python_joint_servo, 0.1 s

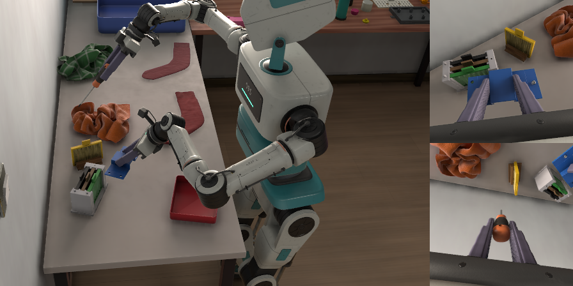R joints 91 78 -74 114 -102 70 -139, 540 -355 325, 64 10 -76, -1 99 13, 31. L joints 70 11 -87 98 -144 68 59, 522 -115 143, 55 -37 -74, -56 -83 0, 48. Torso joints 390. Base. Camera 732 1296 1403, -27 -72 -64, -95 30 7
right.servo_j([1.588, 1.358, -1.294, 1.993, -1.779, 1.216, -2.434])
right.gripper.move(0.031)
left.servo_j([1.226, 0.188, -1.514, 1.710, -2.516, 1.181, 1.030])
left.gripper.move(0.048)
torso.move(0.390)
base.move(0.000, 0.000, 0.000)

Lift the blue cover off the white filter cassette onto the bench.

right.servo_j([1.588, 1.357, -1.294, 1.993, -1.779, 1.218, -2.433])
right.gripper.move(0.000)
left.servo_j([1.213, 0.187, -1.524, 1.764, -2.539, 1.206, 1.053])
left.gripper.move(0.041)
